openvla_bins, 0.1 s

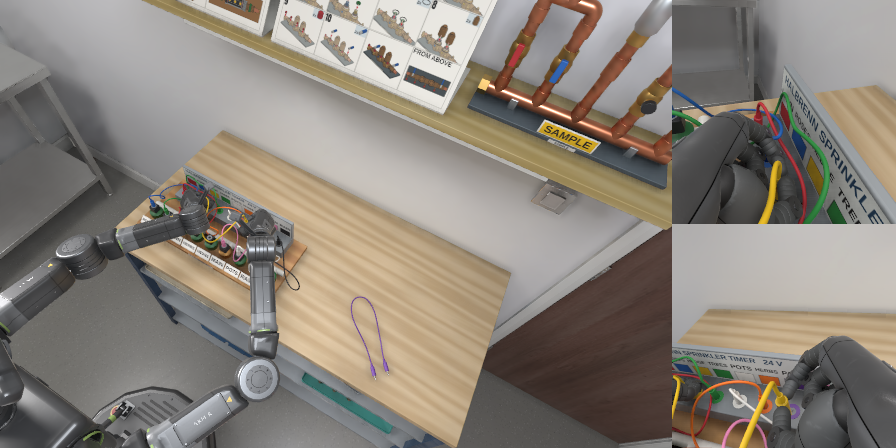R -273 -4 1181, -67 6 74, 52 -68 52, 2, tips 17 34 107, 18 56 109, 6 45 63, -10 43 56, -22 42 51. L -439 -84 1331, 26 -5 96, 85 48 -21, 0, tips 20 -38 104, 21 -52 103, 7 -43 65, -9 -40 58, -21 -40 52. Base. Camera 2035, 10 -55 -83

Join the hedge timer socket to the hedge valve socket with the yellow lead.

128 128 128 128 128 128 0 128 128 128 128 128 128 128 128 128 128 128 128 128 128 128 128 128 128 128 128 128 0 128 128 128 128 128 128 128 128 128 128 128 127 128 128 128 128 128 128
